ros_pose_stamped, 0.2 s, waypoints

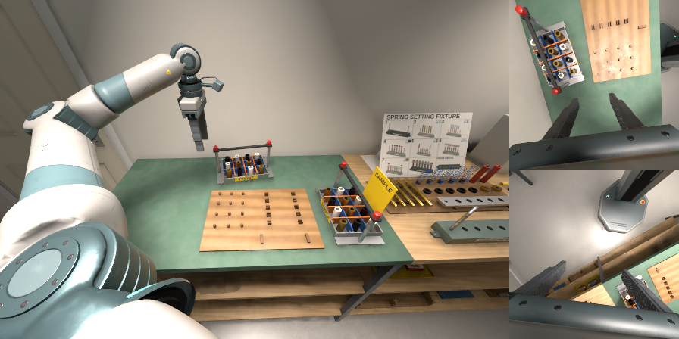R 444 -275 329, 0 0 -100, 0 100 0, 128. L 474 552 260, 0 0 -100, -79 -61 0, 70. Base. Head 37 39. Camera 123 53 603, 62 47 -63, 60 -80 0
right_pose: {position: {x: 0.4438, y: -0.2746, z: 0.3294}, orientation: {x: 0.000, y: -1.000, z: 0.000, w: 0.001}}
right_gripper: {position: 0.1280}
left_pose: {position: {x: 0.4744, y: 0.5520, z: 0.2599}, orientation: {x: -0.897, y: 0.443, z: -0.001, w: 0.002}}
left_gripper: {position: 0.0699}
base: {forward: 0.0000, left: 0.0000, turn_left: 0.000}
head: {pan: 0.644, tilt: 0.679}

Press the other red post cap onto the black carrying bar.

right_pose: {position: {x: 0.4436, y: -0.2747, z: 0.3294}, orientation: {x: 0.000, y: -1.000, z: 0.000, w: 0.001}}
left_pose: {position: {x: 0.4737, y: 0.5516, z: 0.2586}, orientation: {x: -0.897, y: 0.442, z: 0.000, w: -0.001}}
base: {forward: 0.0000, left: 0.0000, turn_left: 0.001}
